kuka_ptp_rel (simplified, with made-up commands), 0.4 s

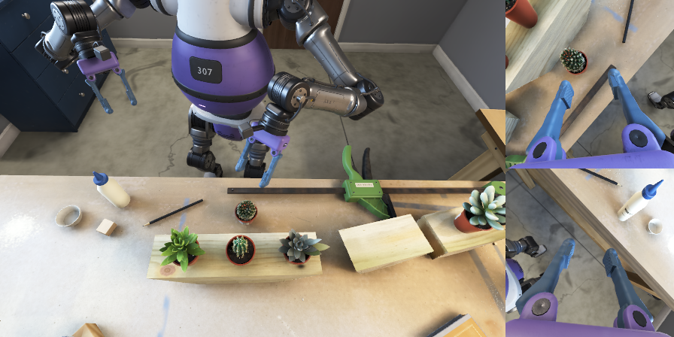R joints 53 43 -40 131 -112 91 22, 431 -137 1067, 39 42 -82, 73 -68 0, 49. L joints 39 51 -30 120 56 -85 -158, 517 264 1017, 54 -21 -82, -39 -92 -1, 59. Torso joints 266. Camera 830 340 1516, -54 -13 -83, -26 96 2

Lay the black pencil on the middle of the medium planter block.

R: PTP_REL {A1 0.04, A2 -0.01, A3 0.00, A4 0.19, A5 -0.02, A6 0.08, A7 0.16}
L: PTP_REL {A1 7.13, A2 -11.52, A3 -7.86, A4 -10.36, A5 -1.03, A6 0.21, A7 -8.91}
L: GRIP(38.9)
